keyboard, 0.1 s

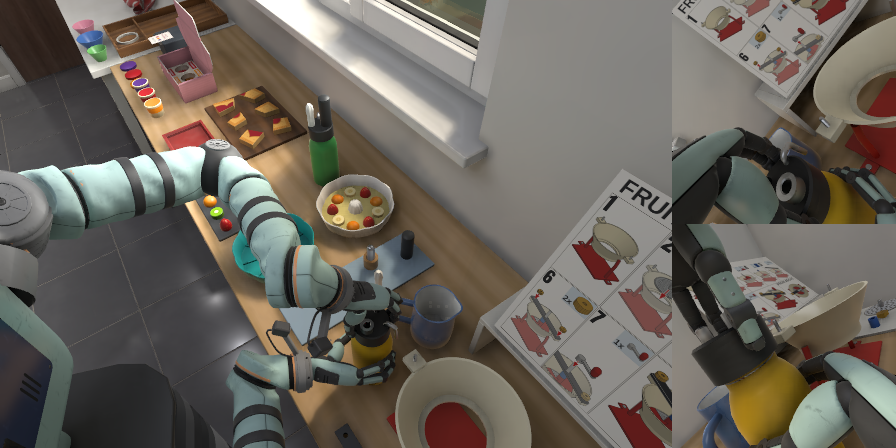R 11 698 324, 65 25 72, 74 0 -67, 61, tips 13 4 104, 18 77 105, 4 78 105. L 11 621 321, 0 100 0, -93 0 -36, 53, tips 13 -6 105, 18 -71 105, 3 -72 105. Base. Camera 1594, -6 76 65, 100 7 0

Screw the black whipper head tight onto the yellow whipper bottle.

R> w1 x15 L> a1 e12 x15
